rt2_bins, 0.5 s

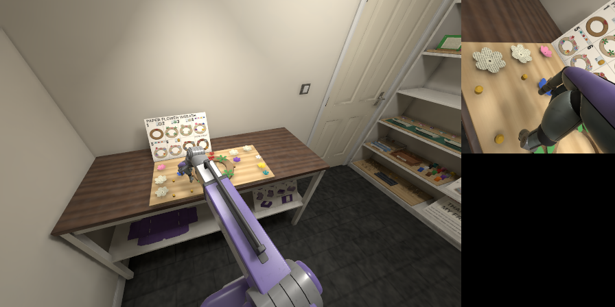R 680 139 92, -7 1 -100, 89 45 -6, 41, tips 15 7 122, 15 90 122, 7 36 86, -9 31 78, -18 32 70. Base. Camera 36 138 735, 72 -30 -62, -38 -92 0

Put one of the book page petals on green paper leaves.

0 130 210 112 127 119 189 149 128 131 128 127 125 129 128 128 128 128 128 128 128 128 128 128 128 128
